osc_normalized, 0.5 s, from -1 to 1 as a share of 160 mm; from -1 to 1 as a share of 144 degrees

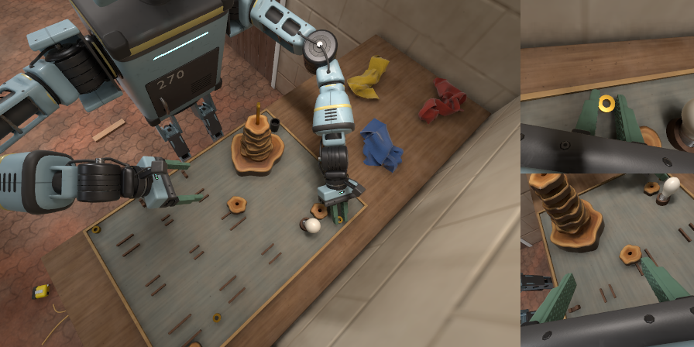R 423 -194 205, 18 68 -71, 97 -25 0, 87. L 747 112 30, 66 -27 -70, -38 -93 0, 21. Base. Camera 706 -228 794, -29 29 -91, 64 76 4

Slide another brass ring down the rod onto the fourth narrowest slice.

[0.000, 0.000, 0.000, 0.000, 0.000, 0.000, -0.59, -0.058, -0.012, 0.208, 0.000, 0.000, -0.012, 1.00, 0.000, 0.000, 0.000]
